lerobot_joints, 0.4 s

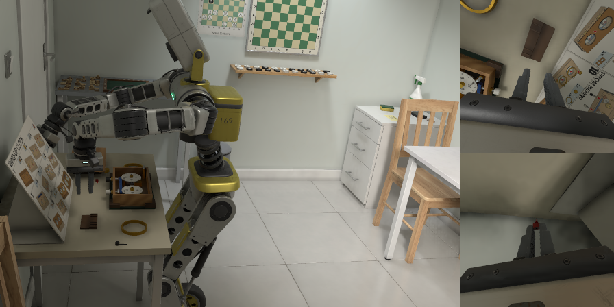R joints 59 35 -67 80 -122 53 12, 613 -140 77, 52 31 -80, -52 86 0, 10. L joints 102 43 -118 111 -89 68 -15, 405 176 102, 0 0 -100, 99 17 0, 26. Torso joints 404. Base. Camera 330 1680 854, -24 -90 -37, -97 21 11
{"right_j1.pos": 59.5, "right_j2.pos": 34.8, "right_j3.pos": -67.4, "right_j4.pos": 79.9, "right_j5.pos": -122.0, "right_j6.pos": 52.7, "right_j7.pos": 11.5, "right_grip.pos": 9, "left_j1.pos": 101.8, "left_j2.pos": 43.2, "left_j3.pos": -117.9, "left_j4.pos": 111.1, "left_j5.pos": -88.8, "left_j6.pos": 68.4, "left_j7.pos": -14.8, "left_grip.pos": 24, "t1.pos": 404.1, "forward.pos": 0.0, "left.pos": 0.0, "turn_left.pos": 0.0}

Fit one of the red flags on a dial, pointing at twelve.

{"right_j1.pos": 57.7, "right_j2.pos": 43.0, "right_j3.pos": -69.1, "right_j4.pos": 94.4, "right_j5.pos": -114.9, "right_j6.pos": 52.2, "right_j7.pos": 2.4, "right_grip.pos": 0, "left_j1.pos": 101.7, "left_j2.pos": 43.1, "left_j3.pos": -118.0, "left_j4.pos": 111.1, "left_j5.pos": -88.9, "left_j6.pos": 68.3, "left_j7.pos": -14.7, "left_grip.pos": 24, "t1.pos": 404.9, "forward.pos": -0.2, "left.pos": 0.0, "turn_left.pos": 0.0}
